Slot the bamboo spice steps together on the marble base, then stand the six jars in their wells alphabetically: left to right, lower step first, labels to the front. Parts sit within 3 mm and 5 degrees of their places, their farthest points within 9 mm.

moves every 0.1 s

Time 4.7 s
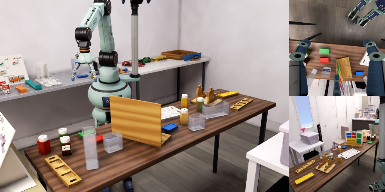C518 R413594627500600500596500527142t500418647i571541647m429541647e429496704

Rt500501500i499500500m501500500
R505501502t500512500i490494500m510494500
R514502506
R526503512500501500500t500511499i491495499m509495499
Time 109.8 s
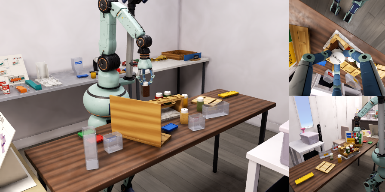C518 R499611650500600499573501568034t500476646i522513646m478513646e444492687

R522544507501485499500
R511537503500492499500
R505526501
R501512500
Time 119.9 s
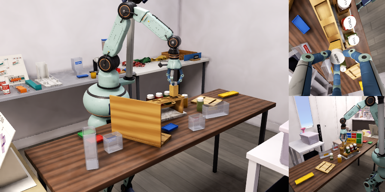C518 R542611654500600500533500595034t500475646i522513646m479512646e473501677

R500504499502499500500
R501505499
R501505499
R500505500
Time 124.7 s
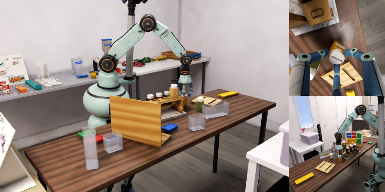C518 R564645692500600500524500597043t500469646i525514646m475514646e503521688

hold
Rt500503501i498499501m502499501
Rt500505500m504498500
Rt500506500i495497500m505497500
Rt500505500i496497500m504497500
Rt500501500i499499500m501499500
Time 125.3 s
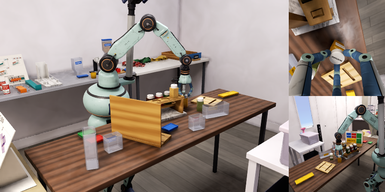C518 R564645692500600500524500597037t500474647i523513647m477513647e503521688

Rt500506497i492496496m508495496
Rt500512495i485492493m515491493
Rt500516493i481489490m520489490
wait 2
R500490500t500514494
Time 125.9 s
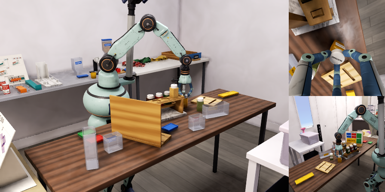C518 R564645692500600500524500597034t500476646i522513646m478513646e503521688

R499479500
R496466499500502500500
R494455498500505500500
R489449496500508500500
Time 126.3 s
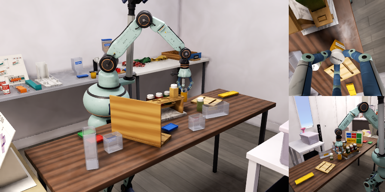C518 R563631692501600500528499596034t500475646i522513646m479513646e496514688

R483449494500510500500
R475452491501512501500
R469455488501512501500
R463461486500512501500
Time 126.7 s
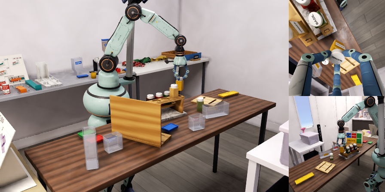C518 R553610688501600501543499590034t500475646i522513646m479513646e478502687

R459466484500512501500
R461470478500512501500
R464470471500512501500
R471471463500511501500
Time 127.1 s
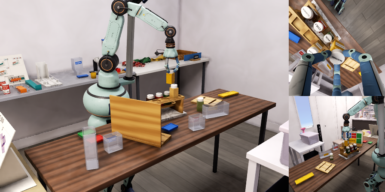C518 R536596678501600501559499581034t500475646i522513646m479513646e459495686

R478471458500511501500
R485472454499512501500
R489475453499512501500
R492487456499511501500
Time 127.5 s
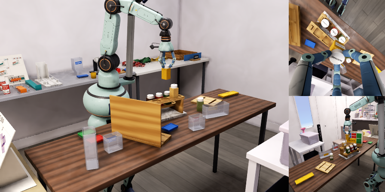C518 R529584659501600501572499569034t500475646i522513646m479513646e451493685

R494503462500509500500
R497525472500509500500
R498543482499510500500
R499550491499509500500
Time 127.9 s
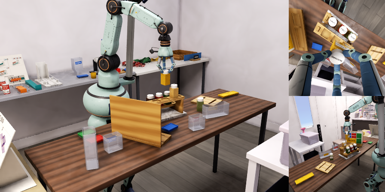C518 R528593647501600501582499558034t500475646i522513646m479513646e457495681

R500548497499507500500
R500538499499504500500
R500525500
R499512500
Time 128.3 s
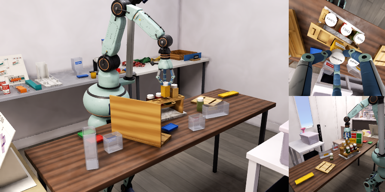C518 R528610646500600500585499552034t500475646i522513646m479513646e464498677

R500503500500500500500
hold
hold
R500501500
R500503500
